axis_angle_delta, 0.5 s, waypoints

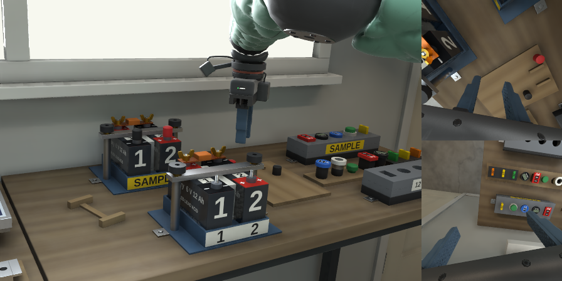R 662 -302 342, 0 0 -100, 0 100 0, 110. L 791 236 128, -1 0 -100, 40 -92 0, 37. Base. Camera 250 1044 400, 59 -76 -29, -78 -63 6

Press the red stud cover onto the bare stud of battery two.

right position: -0.1 -0.1 0.0
left position: 8.3 -8.4 -5.3; rotation: 0.01 -0.02 1.00 27.8
base: 0.0 0.0 0.0
